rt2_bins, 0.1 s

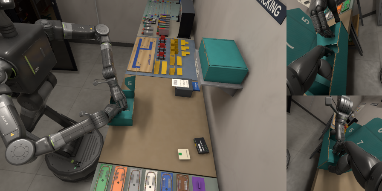R 450 -100 919, 4 23 -97, 14 96 23, 48, tips 15 15 124, 21 78 125, 4 78 125, -12 78 122, -28 81 109. L 449 24 866, 1 -1 -100, -61 79 -2, 92, tips 16 4 124, 21 -103 125, 5 -102 125, -13 -103 122, -28 -102 103. Base. Camera 685 -680 1733, -7 69 -72, 99 12 2

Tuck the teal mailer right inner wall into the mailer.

0 132 128 126 128 128 136 145 128 131 128 128 126 128 128 127 128 128 126 128 128 126 128 128 128 128 128 128 128 15 128 128 128 128 128 128 128 128 128 128 128 128 128 128 128 128 128 128
